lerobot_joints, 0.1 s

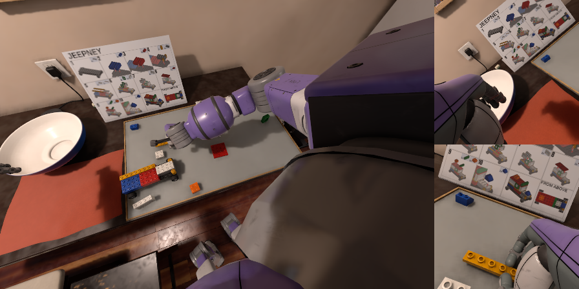R joints 74 36 -95 97 11 -62 118, 507 -97 16, 12 27 -95, 91 -41 0, 4, tips 18 33 107, 18 59 108, 7 44 68, -10 40 61. L joints 97 73 -84 101 86 -46 -2, 515 309 222, 0 0 -100, -87 50 0, 96, tips 15 12 123, 21 -106 124, 4 -106 125, -13 -107 122. Torso joints 466. Base. Head -41 61. Camera 119 -43 586, 37 -32 -87, -66 -75 0
{"right_j1.pos": 74.2, "right_j2.pos": 36.5, "right_j3.pos": -94.6, "right_j4.pos": 96.8, "right_j5.pos": 11.0, "right_j6.pos": -61.9, "right_j7.pos": 117.7, "right_grip.pos": 4, "right_thumb_x.pos": 17.7, "right_thumb_y.pos": 32.6, "right_thumb_z.pos": 106.6, "right_index_x.pos": 18.3, "right_index_y.pos": 59.0, "right_index_z.pos": 108.2, "right_middle_x.pos": 6.6, "right_middle_y.pos": 43.8, "right_middle_z.pos": 68.4, "right_ring_x.pos": -10.0, "right_ring_y.pos": 40.4, "right_ring_z.pos": 60.7, "left_j1.pos": 96.7, "left_j2.pos": 73.2, "left_j3.pos": -83.8, "left_j4.pos": 101.3, "left_j5.pos": 85.6, "left_j6.pos": -45.9, "left_j7.pos": -2.5, "left_grip.pos": 100, "left_thumb_x.pos": 15.1, "left_thumb_y.pos": 12.0, "left_thumb_z.pos": 123.1, "left_index_x.pos": 21.1, "left_index_y.pos": -105.7, "left_index_z.pos": 124.2, "left_middle_x.pos": 4.0, "left_middle_y.pos": -106.2, "left_middle_z.pos": 125.3, "left_ring_x.pos": -12.5, "left_ring_y.pos": -106.9, "left_ring_z.pos": 121.6, "t1.pos": 466.0, "forward.pos": 0.0, "left.pos": 0.0, "turn_left.pos": 0.0, "pan.pos": -41.0, "tilt.pos": 61.0}

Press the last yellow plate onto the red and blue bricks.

{"right_j1.pos": 75.3, "right_j2.pos": 37.5, "right_j3.pos": -93.7, "right_j4.pos": 99.5, "right_j5.pos": 12.5, "right_j6.pos": -63.7, "right_j7.pos": 116.5, "right_grip.pos": 0, "right_thumb_x.pos": 17.7, "right_thumb_y.pos": 35.6, "right_thumb_z.pos": 105.0, "right_index_x.pos": 19.2, "right_index_y.pos": 53.9, "right_index_z.pos": 105.7, "right_middle_x.pos": 6.6, "right_middle_y.pos": 43.8, "right_middle_z.pos": 65.9, "right_ring_x.pos": -10.0, "right_ring_y.pos": 40.9, "right_ring_z.pos": 58.5, "left_j1.pos": 96.7, "left_j2.pos": 73.3, "left_j3.pos": -83.8, "left_j4.pos": 101.3, "left_j5.pos": 85.6, "left_j6.pos": -45.9, "left_j7.pos": -2.5, "left_grip.pos": 100, "left_thumb_x.pos": 15.1, "left_thumb_y.pos": 12.0, "left_thumb_z.pos": 123.1, "left_index_x.pos": 21.1, "left_index_y.pos": -105.7, "left_index_z.pos": 124.2, "left_middle_x.pos": 4.0, "left_middle_y.pos": -106.2, "left_middle_z.pos": 125.3, "left_ring_x.pos": -12.5, "left_ring_y.pos": -106.9, "left_ring_z.pos": 121.6, "t1.pos": 466.0, "forward.pos": 0.1, "left.pos": 0.0, "turn_left.pos": 0.0, "pan.pos": -41.0, "tilt.pos": 61.0}
